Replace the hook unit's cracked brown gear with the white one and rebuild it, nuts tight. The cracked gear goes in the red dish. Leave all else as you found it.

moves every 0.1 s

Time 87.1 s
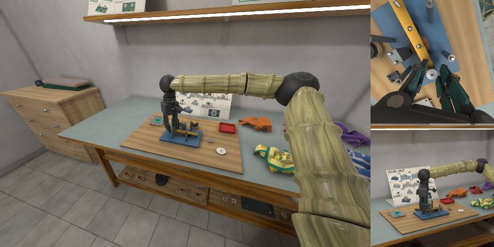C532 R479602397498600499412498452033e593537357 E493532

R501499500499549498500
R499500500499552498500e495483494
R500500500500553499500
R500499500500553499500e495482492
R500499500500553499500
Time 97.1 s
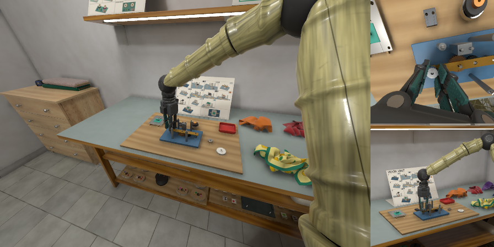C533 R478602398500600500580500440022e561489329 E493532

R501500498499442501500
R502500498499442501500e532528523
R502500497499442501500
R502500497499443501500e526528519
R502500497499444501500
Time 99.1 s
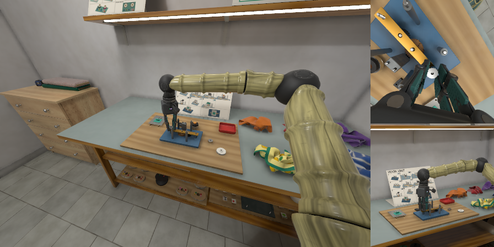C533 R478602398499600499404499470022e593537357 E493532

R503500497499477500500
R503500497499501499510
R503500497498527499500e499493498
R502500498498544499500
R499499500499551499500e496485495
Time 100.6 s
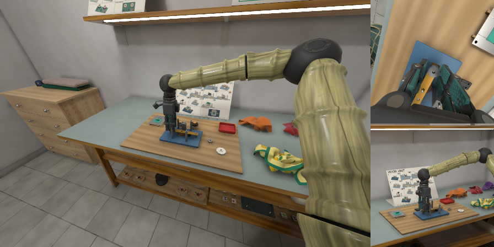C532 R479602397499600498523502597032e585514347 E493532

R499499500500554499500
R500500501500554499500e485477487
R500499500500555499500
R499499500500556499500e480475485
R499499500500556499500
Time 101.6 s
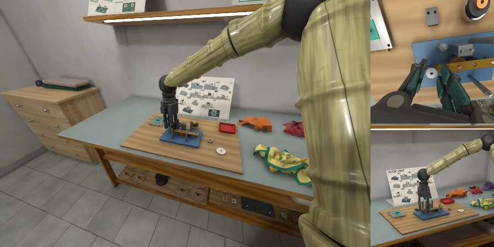C532 R478602398500600499568499427032e559488328 E493532

R499499500501558499500e464481477
R499500500501559499500
R499500500501558500500e457485476
R499500500501556500500
R500500501501538500500e472494485
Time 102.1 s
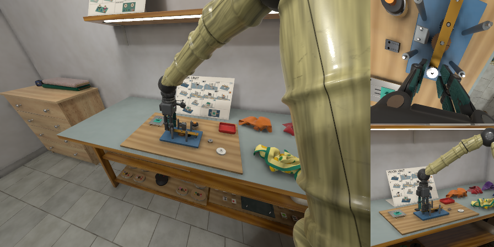C532 R478602398500600501465501406032e537479315 E493532

R500500501500515500500
hold
hold
hold
hold
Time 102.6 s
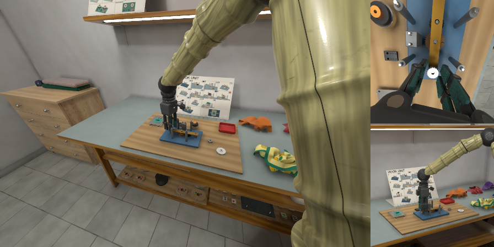C532 R479602398500600501453501412032e535479314 E493532

R501500499500475499487
R501499498500450499500e537508519
R502499499499442500500
R502499499499441501494e544516525
R501499499499441501500e543519525
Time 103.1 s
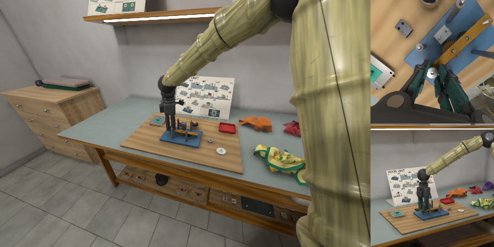C533 R479602398501600501533500405023e551484323 E493532

R501499499499442501500e541522525
R502499498499442501500
R502499498499441501500e536525523
R502499498499442500500e533527523
R502499498499442501500
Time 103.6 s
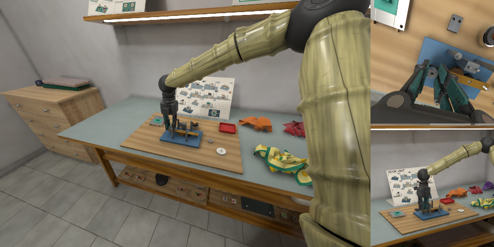C533 R478602398500600500597500477023e570496335 E493532

R502499498499442501500e527528519
R502499497499444501500
R502498497499445501500e522527516
R503498497499445501500
R503499497499445501500e517525514
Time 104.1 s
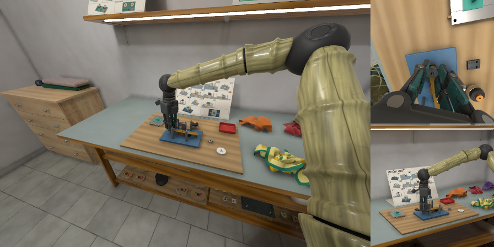C533 R478601398499600500558501581023e582510344 E493532

R503499497499446500500e515525514
R503499497499446500500
R503499497499447500500e511522511
R503499497499447500500
R503499497499446500500e509521509
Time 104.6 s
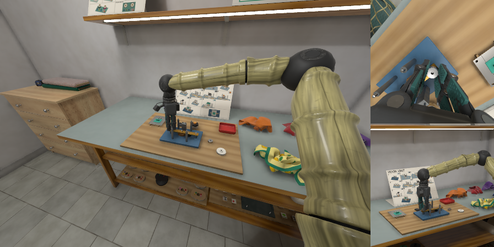C533 R478602398499600499471500596023e588522351 E493532

R503499497500447500500
R503499497500447501500e508520508
R503499497499446501500
R503499497499447500500e506519507
R503499497500447500500
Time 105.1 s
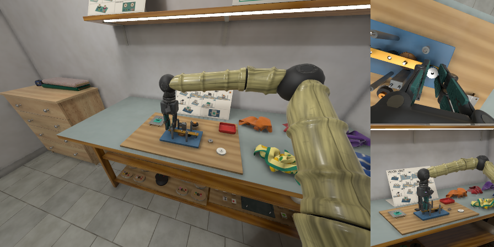C533 R478601398499600499401499516023e592533355 E493532

R503499497500447500500e505518506
R503499497499449500500
R503499497499461500500
R503499497499481499500e502508503
R503499497499495499500
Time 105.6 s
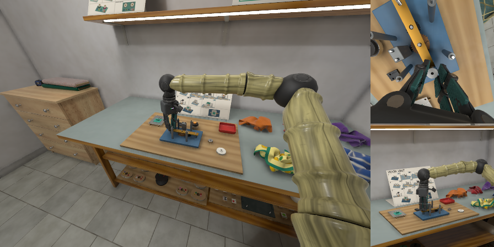C533 R478601398499600500417499444022e593540358 E493532

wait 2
R503498497
R503496497499500499500
R503493497
R500499499500500500500
hold
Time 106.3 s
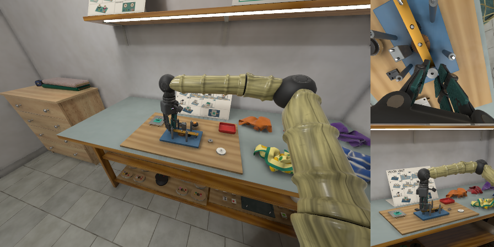C532 R478601398499600500418499443022e593540358 E493532

hold
hold
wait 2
R501499500500501500510
R501499500500504500500
R500499500500522500500e499495498
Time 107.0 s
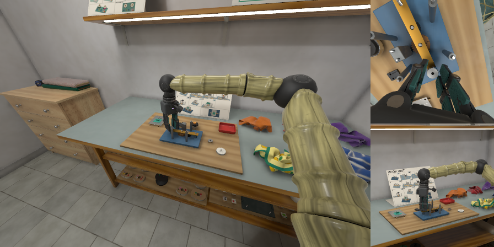C532 R478601398499600500417499445033e593540358 E493532

R499500499500542499500
R499500499499551499500e496485495
R499499500499552500500
R500500500499552500500e497485494
R500499500500552499500
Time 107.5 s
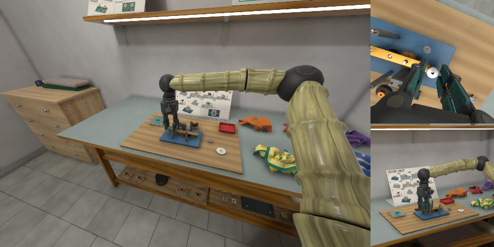C532 R478601398498600499405499532033e591532355 E493532

R499499499500552499500e495483493
R499499499500552500500
R500500500499552500500e495482492
R500499500499553500500
R499499500499552499500e492481491
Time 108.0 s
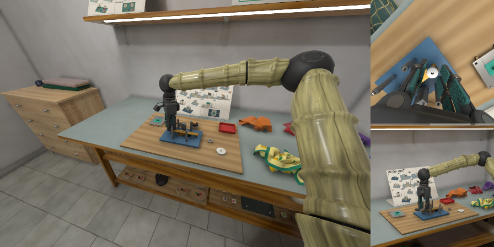C532 R478601398498600500476500597033e588521350 E493532

R500499500499552499500
R500500500499553499500e491480490
R500499499500549500484
R499499500500530500500
R500499500500507500500
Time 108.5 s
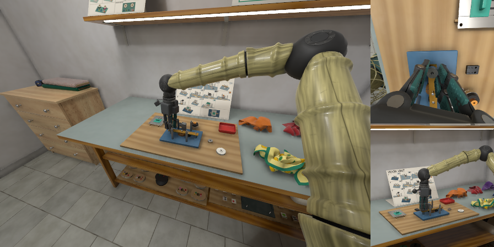C532 R478601398498600500558501582023e583512346 E493532

R500499500500478500500e506511506
R500499500501455500500
R500499500501447501500e511523512
R500499500501445501490
R500499500501446501500e510522510
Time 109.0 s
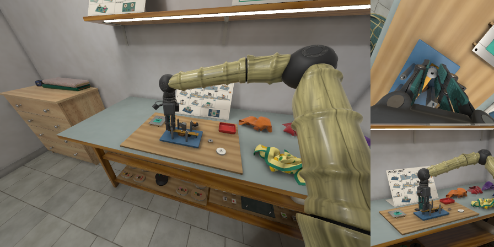C533 R478601397499600499487500599023e587520350 E493532

R500499500501447501500
R500499500501448500500e507520509
R500499500501448500500
R500499500501448501500e507519507
R500500499501449501500
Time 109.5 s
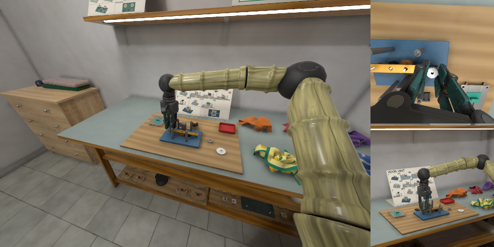C532 R478601398499600500409499542022e591531355 E493532

R500501499500448500500e504518507
R500500500500448500500
R500501500500452500500e503516506
R500500500500470500500
R500500500500490500500
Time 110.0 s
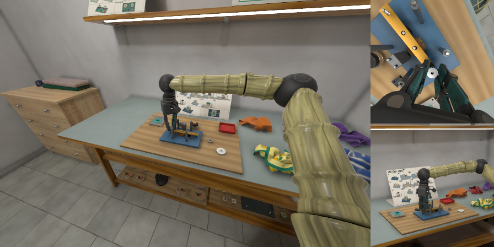C532 R478601398499600500407499462022e593539358 E493532

hold
hold
R500498500500500500505
R500496499
R500494499
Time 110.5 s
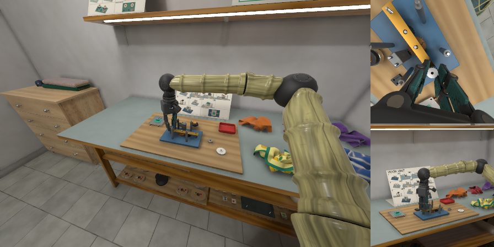C532 R478601398499600499409499459022e593539358 E493532

R500494500
R500494500
R500494500
R500495500
hold
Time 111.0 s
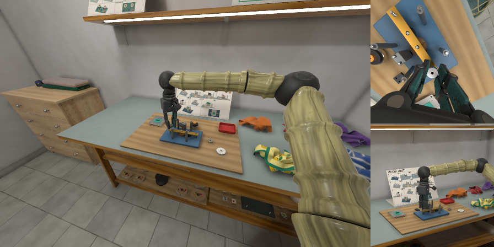C532 R478597398499600500409499459023e593537357 E493532

R499499500
hold
hold
hold
R493500502500501500500
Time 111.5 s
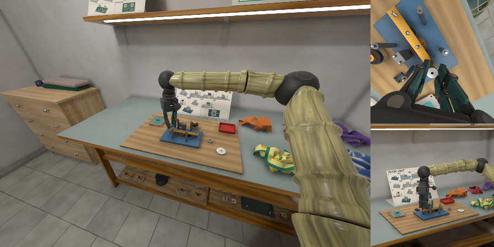C532 R478597398499600500409499459023e593537357 E493532

R484500504500505500500
R473501507501516500500e472497507
R465503509501526499500e465495507
R463508510501531500500e461493506
R466513510501532500500e465497505
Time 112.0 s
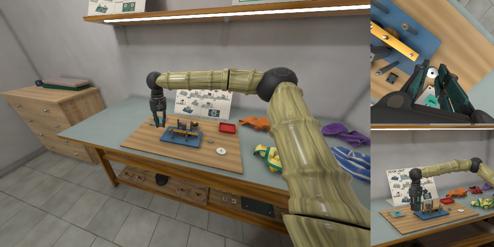C532 R461600402499600500400499499023e577535360 E493532

R476519507501525500500
R487525504501515500500
R495524501500507501500
R499520500
R500514500
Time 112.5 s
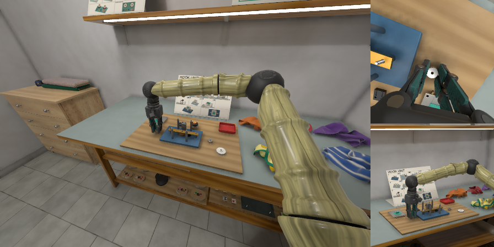C532 R456611404499600501402499519023e569537362 E493532

R500509500e501506503
R500504500e501505502
hold
hold
hold
R500500500
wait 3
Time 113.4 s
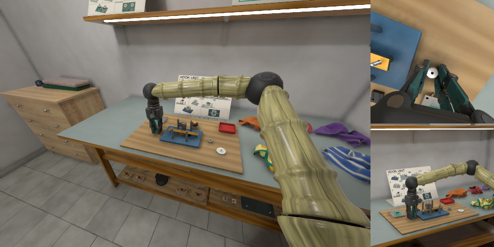C532 R456612404499600501402499519023e569539363 E493532

R500500500500500500510
R500500500500500500509
hold
hold
hold
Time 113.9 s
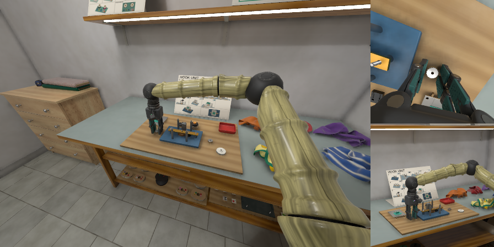C532 R456613404499600500402499519032e569539363 E493532

R500494500
R500487499500501500500
R503477498500505500500
R507469497500510500500e506483492
R515466495500522500500e513479489
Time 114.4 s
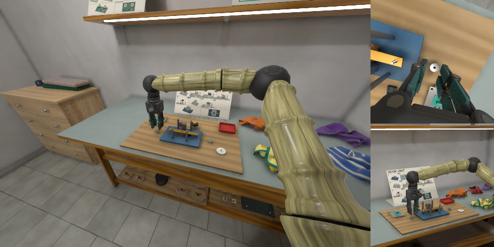C532 R458601403499600501405499531032e571533360 E493532

R522469493500534500497e519476485
R530473491500542500500e525474482
R535478489499546500500e529474479
R537482489499548500500e530475478
R539486489499549500500e531476476
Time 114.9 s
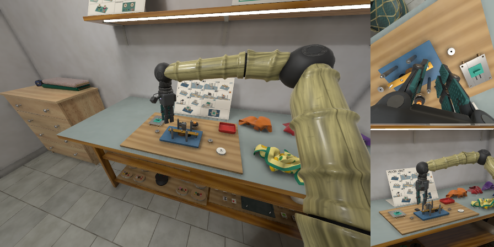C532 R477589398499600501460498592029e586519350 E493532

R539489488499547500500e531478475
R539493488499544500500e529481476
R533500490499535500500e525488481
R525508492499523499500
R515515496499512499500
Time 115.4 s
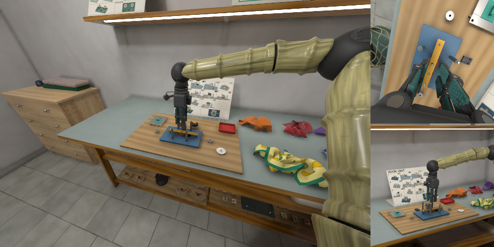C532 R494589393499600501523499597029e601511339 E493532

R507516498500506500500
R503511499
R501504500
R499501500
R499501500
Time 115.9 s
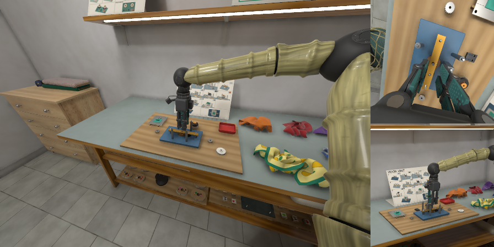C532 R496593393499600501527499596029e602512338 E493532

hold
hold
R499506500499500499500
R499513500
R499519501499500499500e497508507
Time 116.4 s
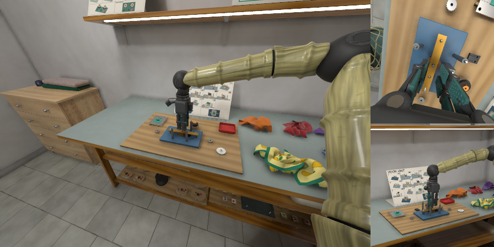C532 R496597393500600500526500596029e601512339 E493532

R500520501e497509508
R500518501500500499500e497507506
R499514500e498505505
R500508500
R501503500
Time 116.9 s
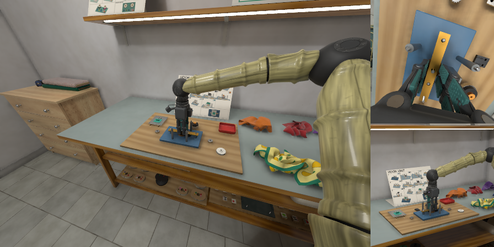C532 R495605393501600500526500596028e600516342 E493532

R501501500500500500503
R500500501500500500487
R500500501
hold
hold
R500499500
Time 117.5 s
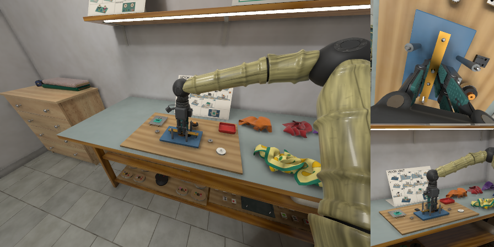C532 R495605393501600500526500597022e600516342 E493532

R500494500
R500488500500500500490
R499484500
R499485500
R499491500
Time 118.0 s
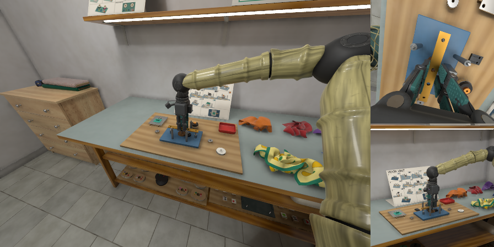C532 R495599393501600500526500597022e600514341 E493532

hold
R500499500
hold
R500497499
R500490499
R499482497e501496496
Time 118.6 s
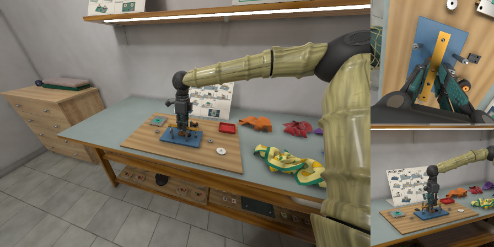C533 R495596393501600500526500596022e600512340 E493532

R496476490e501493494
R493475482
R489484470
R486497461e498489492
R485512458e497494496
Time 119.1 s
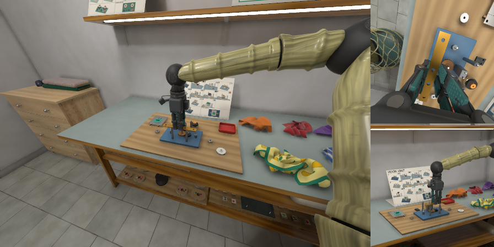C532 R491588380501600501526499596022e600507335 E493532

R486523460e495497500
R488534468e493502505
R492541479e492507510
R496542489499501501500e493511512
R499537496e495511511
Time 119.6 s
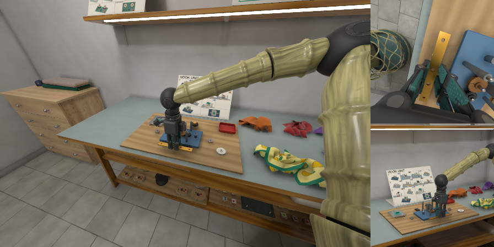C532 R486609365500600500527500596022e596508338 E493532

R500525499500500500500e496509508
R500514500
R500506500
hold
hold
R500500500
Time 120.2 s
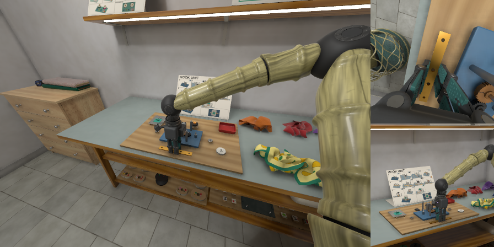C532 R486614365501600500527500596022e595510340 E493532

hold
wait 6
R500500500500500500510
R500500500500500500508
hold
hold
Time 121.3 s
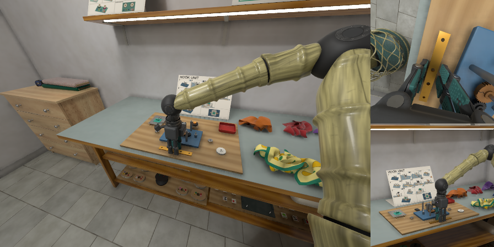C532 R486614365500600500527500596030e595510340 E493532

R499498500
R499493500
R500485500
R500472500500499500500
R500463502500497500500e507492490
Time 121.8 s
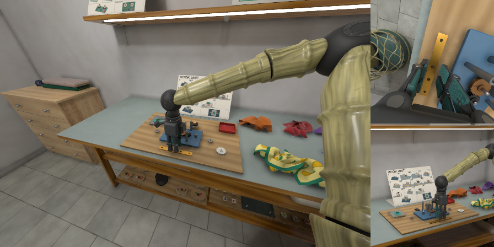C533 R486607365500600500526500596030e596507338 E493532

R501461507500490500500e509498494
R502463516499482500520e509503498
R504467526499475500500e507509504
R505474535500471500500e505514509
R507483540500471500500e502517513
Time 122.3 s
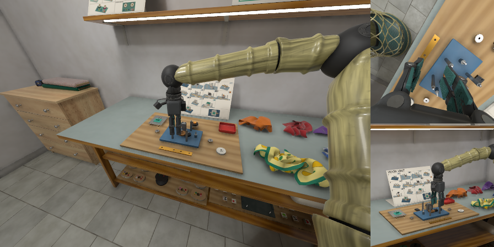C532 R488588377500600500490500599050e600510338 E493532

R507493539500473500500e500518514
R505504532500479500500e499517513
R504513522500486499500e498515511
R502517512500493499500
R501516505501497500500
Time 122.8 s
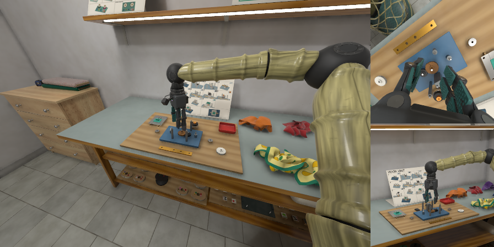C533 R490590391501600499457502590050e600519344 E493532

R500509501
R500504500
hold
hold
hold
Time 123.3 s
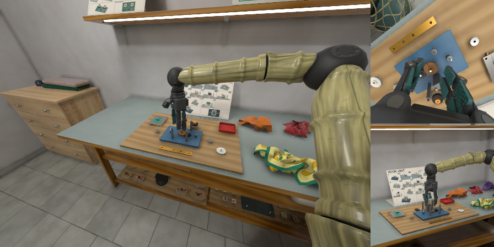C532 R490593392501600500456501590050e600519345 E493532

R499509500
R499519500
R500526500e501511506
R500526500e502512507
R500523500501500500500e501510506
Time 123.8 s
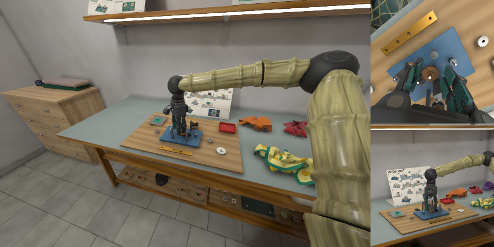C532 R490603392501600500456501590050e600523347 E493532

R500518500e500507504
R499510499e500504502
Re499501501
R500500500
R500500500500500500488
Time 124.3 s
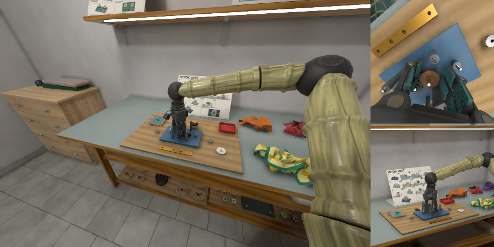C532 R490608392501600501456500590050e600525349 E493532

hold
hold
hold
R499498501
R499491500500500501494
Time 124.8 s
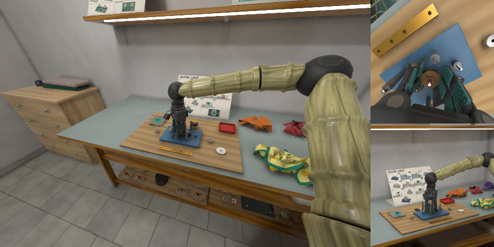C532 R490608392501600500457500590042e600525348 E493532

R499483500
R499479500
R499480500
R499488501
hold
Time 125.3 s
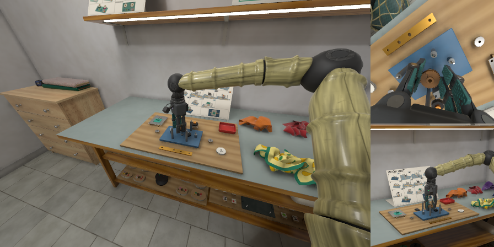C532 R490599392500600500457500590042e600522346 E493532

R500500500
hold
R500498499
R500489500
R502480500e502495496
R509475502500498500500e508496494
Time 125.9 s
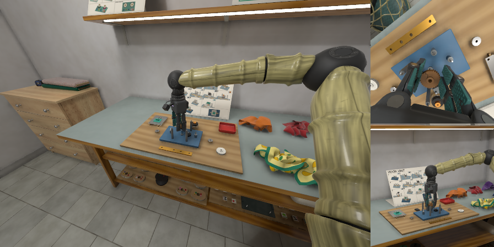C532 R490595392500600500457500590041e601520345 E493532

R519476505500496500500e515497491
R533485508500492500500e525504490
R545497511500487499500e535513489
R552505513500483500500e539519489
R553508513499480500500e539521488
